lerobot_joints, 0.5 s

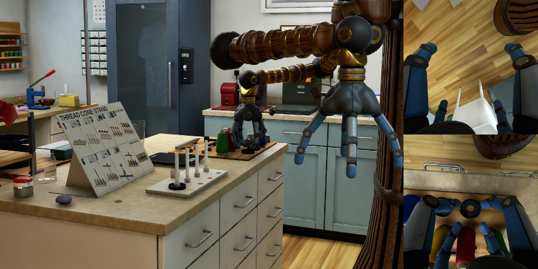R joints 83 72 -107 124 66 -87 8, 495 -394 911, -1 0 -100, 81 59 -1, 71, tips 0 -45 178, 45 1 178, 0 45 179, -45 0 179. L joints 27 84 86 119 -87 -96 -55, 150 746 1099, 0 0 -100, 0 -100 0, 195, tips 0 110 179, 110 0 179, 0 -110 179, -110 0 179. Torso joints 405. Base. Camera 248 2052 1376, 18 -97 -17, -98 -18 0
{"right_j1.pos": 82.6, "right_j2.pos": 72.3, "right_j3.pos": -106.6, "right_j4.pos": 123.9, "right_j5.pos": 66.1, "right_j6.pos": -86.9, "right_j7.pos": 8.5, "right_grip.pos": 36, "right_thumb_x.pos": 0.0, "right_thumb_y.pos": -45.1, "right_thumb_z.pos": 178.3, "right_index_x.pos": 44.6, "right_index_y.pos": 0.6, "right_index_z.pos": 178.3, "right_middle_x.pos": 0.1, "right_middle_y.pos": 45.4, "right_middle_z.pos": 178.6, "right_ring_x.pos": -45.1, "right_ring_y.pos": -0.3, "right_ring_z.pos": 178.6, "left_j1.pos": 26.7, "left_j2.pos": 84.0, "left_j3.pos": 86.1, "left_j4.pos": 118.9, "left_j5.pos": -86.6, "left_j6.pos": -96.4, "left_j7.pos": -55.2, "left_grip.pos": 100, "left_thumb_x.pos": 0.0, "left_thumb_y.pos": 109.7, "left_thumb_z.pos": 178.9, "left_index_x.pos": 109.8, "left_index_y.pos": 0.0, "left_index_z.pos": 178.8, "left_middle_x.pos": 0.0, "left_middle_y.pos": -109.8, "left_middle_z.pos": 178.8, "left_ring_x.pos": -109.8, "left_ring_y.pos": 0.0, "left_ring_z.pos": 178.8, "t1.pos": 405.1, "forward.pos": 0.0, "left.pos": 0.0, "turn_left.pos": 0.0}

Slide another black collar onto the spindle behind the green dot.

{"right_j1.pos": 83.1, "right_j2.pos": 70.6, "right_j3.pos": -109.2, "right_j4.pos": 122.5, "right_j5.pos": 63.2, "right_j6.pos": -85.1, "right_j7.pos": 7.6, "right_grip.pos": 36, "right_thumb_x.pos": 0.0, "right_thumb_y.pos": -44.9, "right_thumb_z.pos": 178.0, "right_index_x.pos": 45.5, "right_index_y.pos": -0.4, "right_index_z.pos": 179.3, "right_middle_x.pos": 0.1, "right_middle_y.pos": 45.3, "right_middle_z.pos": 178.6, "right_ring_x.pos": -45.2, "right_ring_y.pos": -0.3, "right_ring_z.pos": 178.5, "left_j1.pos": 26.6, "left_j2.pos": 84.0, "left_j3.pos": 86.1, "left_j4.pos": 118.9, "left_j5.pos": -86.6, "left_j6.pos": -96.3, "left_j7.pos": -55.2, "left_grip.pos": 100, "left_thumb_x.pos": 0.0, "left_thumb_y.pos": 109.7, "left_thumb_z.pos": 178.9, "left_index_x.pos": 109.8, "left_index_y.pos": 0.0, "left_index_z.pos": 178.8, "left_middle_x.pos": 0.0, "left_middle_y.pos": -109.8, "left_middle_z.pos": 178.8, "left_ring_x.pos": -109.8, "left_ring_y.pos": 0.0, "left_ring_z.pos": 178.8, "t1.pos": 405.1, "forward.pos": -0.1, "left.pos": -0.1, "turn_left.pos": 0.0}
